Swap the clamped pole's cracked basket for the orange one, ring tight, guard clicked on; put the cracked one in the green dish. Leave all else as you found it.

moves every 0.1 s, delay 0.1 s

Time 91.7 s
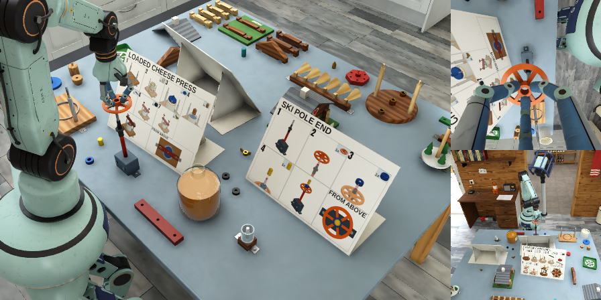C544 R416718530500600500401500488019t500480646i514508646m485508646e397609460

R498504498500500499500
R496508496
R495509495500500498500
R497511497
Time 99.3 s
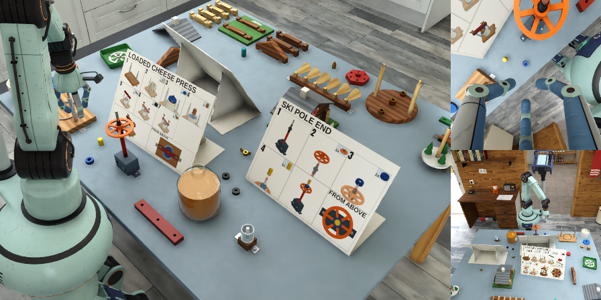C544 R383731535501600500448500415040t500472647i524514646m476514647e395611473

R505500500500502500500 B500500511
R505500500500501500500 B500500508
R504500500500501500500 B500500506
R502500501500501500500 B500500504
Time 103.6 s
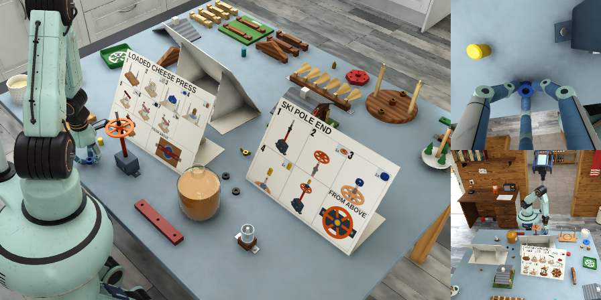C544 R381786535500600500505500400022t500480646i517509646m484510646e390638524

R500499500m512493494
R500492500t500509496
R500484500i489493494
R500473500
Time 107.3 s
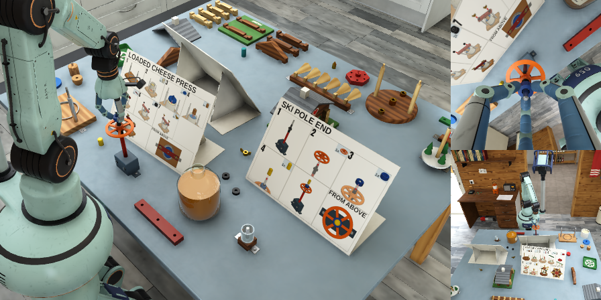C544 R415733529500600500452500412021t500481646i516509646m484509646e398610469

R499508499500502500500
R499505500500514500500
R500502500500529500500
R500501500500544500500
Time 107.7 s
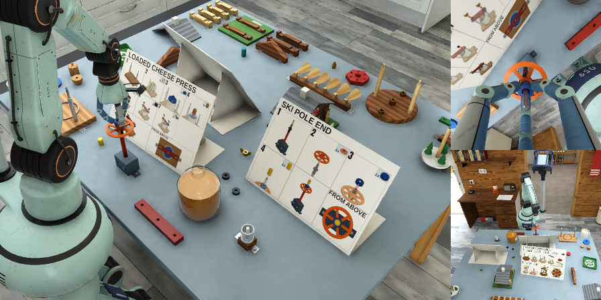C544 R415736529500600500445500417021t500481646i516509646m484509645e399611472

R500501500500554500500
R500501500500558499500
R500501500500558499500
R500501500500558500500
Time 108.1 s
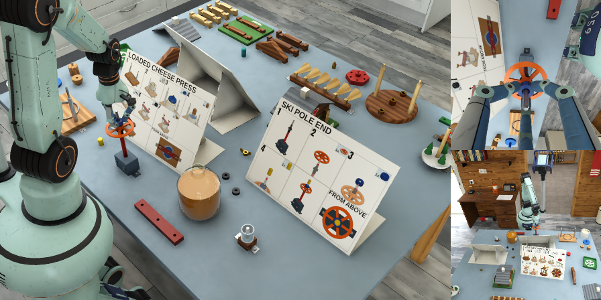C544 R415736529500600500403500477021t500481646i516509646m484509645e399611472

R500501500500559500500
R500501500500559500500
R500501500500559500500
R500501500500559500500
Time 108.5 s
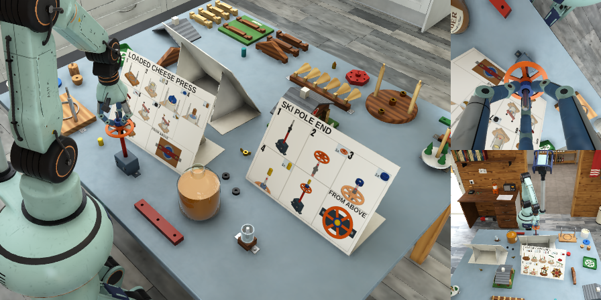C544 R415736529500600500420500560021t500481646i516509646m484509645e399611472

R500501500500558500500
R500501500500559500500
R500501500500559499500
R500501500500559499500
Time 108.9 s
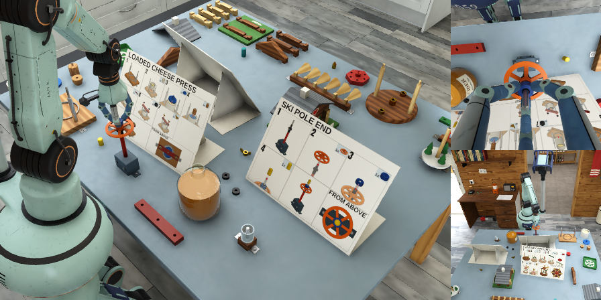C544 R415736529500600500496500600021t500481646i516509646m484509645e399611472

R500501500500558500500
R500501499501559500500
R500501499501559500500
R500501500500558500500
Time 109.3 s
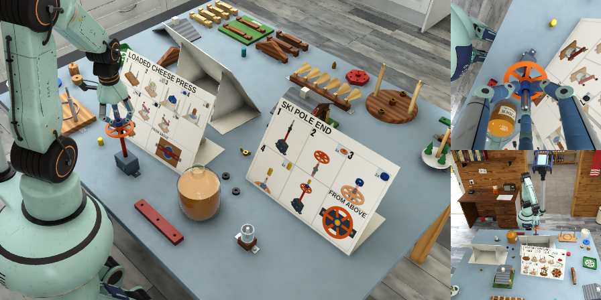C544 R415737529500600500575500567021t500481646i516509645m484509645e399611472

R500501500500559500500
R500501500500559500500
R500501500500559500500
R500501500500558499500
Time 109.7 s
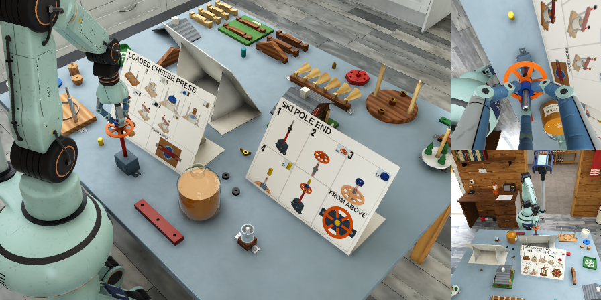C544 R415737529500600500599500485021t500481646i516509645m484509645e399611472

R500501500500558499500
R499501500500558500500
R500501500500557500500
R500501500500549500500
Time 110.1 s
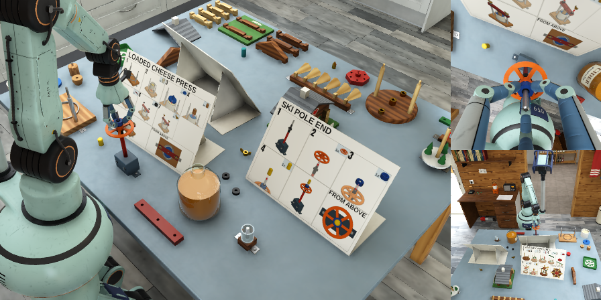C544 R415737529500600500552500414021t500481646i516509646m484509645e399611472

R500501500500538499500
R500501500500522499500
hold
hold
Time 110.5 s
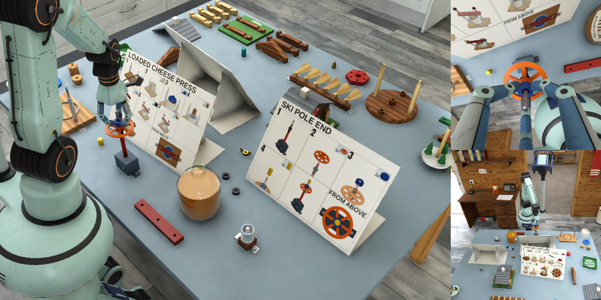C544 R415737529500600500498500400021t500481646i516509645m484509645e399611472

hold
Rt500504498i494497497m505496497
R500501500500497500500t500499500i499500500m501500500
R500501500500485501500t500498500i502501500m498501500
R500501500500471501500t500496500i503502500m497502500
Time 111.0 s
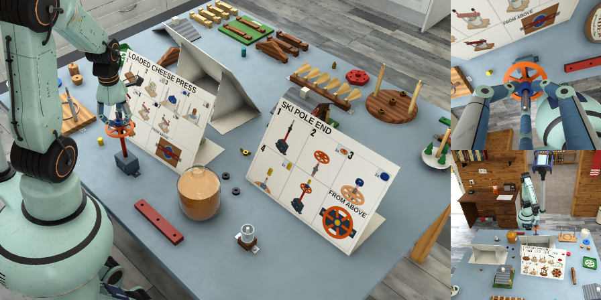C544 R415737529500600500499500400022t500480646i517509646m484509646e399611472

R500501500500456500500t500496500i504502500m497502500
R500500500500446500500i503501500
R500500500500443500500i503501500m497502500
R500500500500442500500t500498501i502501501m497502501
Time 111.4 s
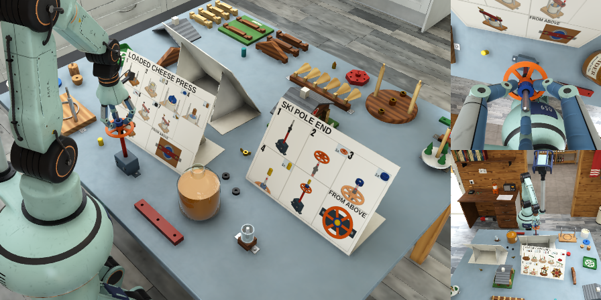C544 R415737529500600500557500418030t500476646i520511646m481511646e399611472

R500500500499442500500
R500500501499442501500i501501501
R500500501500442501500
R500500500500442501500m499500500
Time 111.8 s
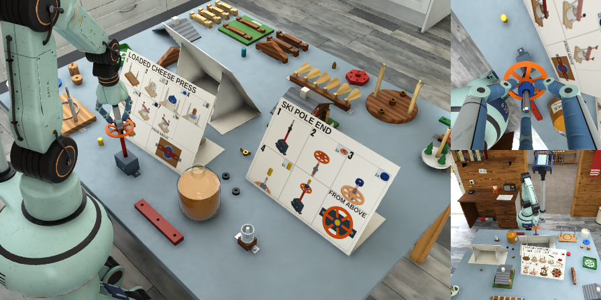C544 R415737529500600500600500491035t500474647i522512647m478513647e399611473

R500500499500442500500
R500500500500442500500
R500500500500441500500
R500500500500442501500
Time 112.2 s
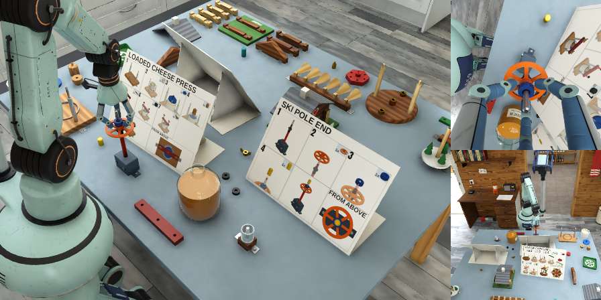C544 R415737529500600500570500571036t500474647i522513647m477513647e399611472

R500500500499442501500
R500501500499442500500
R500501500500442500500
R500500500500441500500
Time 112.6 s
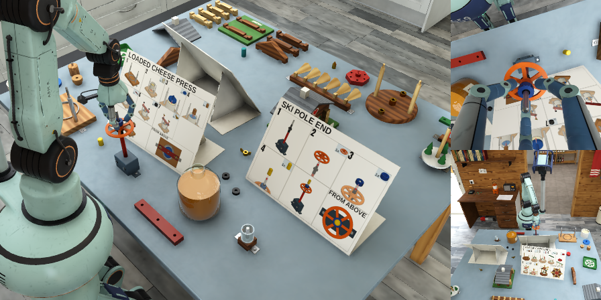C544 R415737529500600500490500600036t500474647i522513647m477513647e399611473

R500500500500441500500
R500500500500442501500
R500500500500442501500
R500500500500442500500
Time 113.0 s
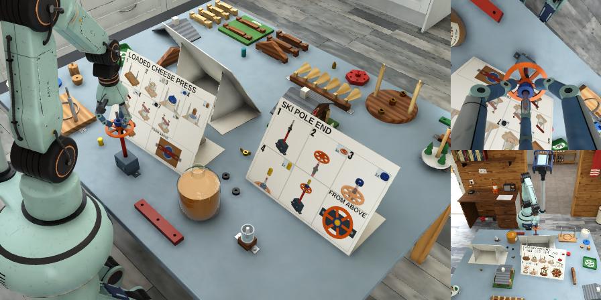C544 R415737529500600500417500555036t500474647i522513647m477513647e399611473

R500500500500441500500
R500500500500441500500
R500500500500442500500
R500500500500444500500
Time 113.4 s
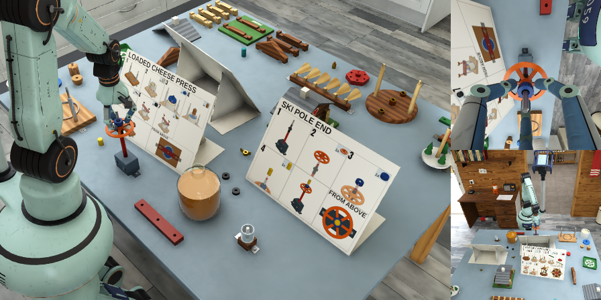C544 R415737529500600500405500470036t500474647i522513647m477513647e399611473

R500500500500452500500
R500500500500463500500
R500500500500479500500
R500500500500493500500
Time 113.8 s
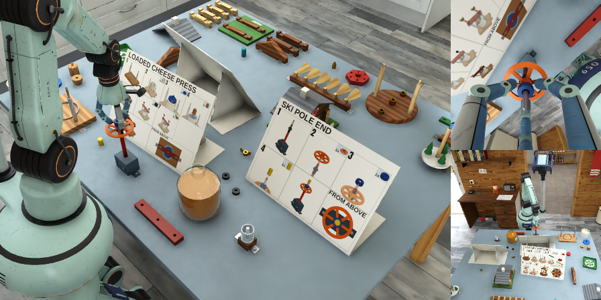C544 R415737529500600500448500415036t500474647i522513647m477513647e399611473

hold
hold
Rt500505500i495497500m504498500
R500500500500501500500
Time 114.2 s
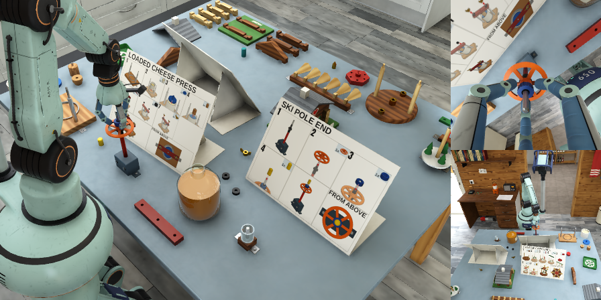C544 R415737529500600500454500411036t500474647i522513647m477513647e399611473

Rt500505500i495497500m504498500
R500500500500503500500t500505500i496498500m505498500
R500500500500515500500t500502500i499500500m502499500
R500500500500530500500t500506497i492496496m507496497
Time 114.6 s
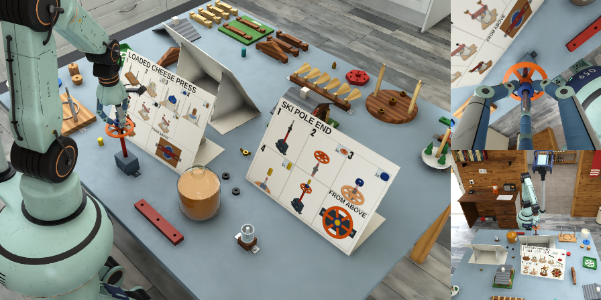C544 R415737529500600500449500414024t500480647i517510647m482510647e399611473

R500500500500544500500t500510495i486493493m511493494
R500500500500553500500t500512494i484491491m514492492
R500500500500557500500t500513494i483491490m515491491
R500500500500558499500t500514493i481490489m516490490
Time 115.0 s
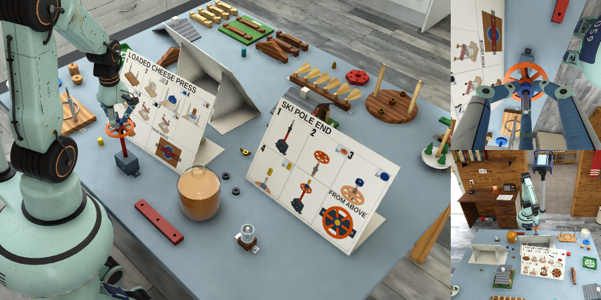C544 R415737529500600500406500466021t500481646i516509646m484510646e399611473

R500500500500558499500i480490489m517489490
R500499500500558500500t500514493
R500499500500558500500
R500500500500558500500
